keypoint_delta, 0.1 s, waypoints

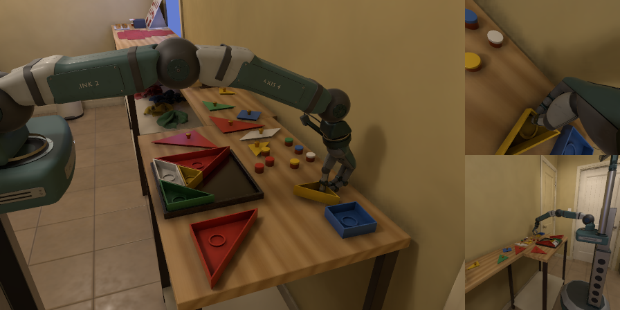R 248 515 752, -34 92 -17, 87 38 30, 0, tips 14 31 125, 19 43 117, 6 45 117. Base. Camera 532, 0 48 88, 100 1 0

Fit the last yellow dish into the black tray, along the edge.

R498469500501500500501500500t501512496i501495497m500496498 B500500500
